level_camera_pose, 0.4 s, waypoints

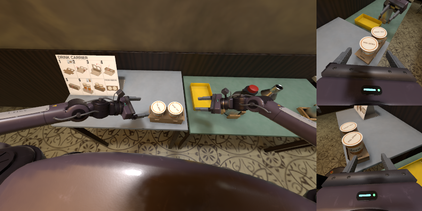R 251 554 368, -80 50 33, 38 0 93, 70. L -86 497 311, 75 54 39, 46 0 -89, 103. Base. Camera 709, 0 84 54, 100 0 0
R563639342420550533538500593070 L478624328575554539546500411103 B500500500

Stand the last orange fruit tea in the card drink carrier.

done
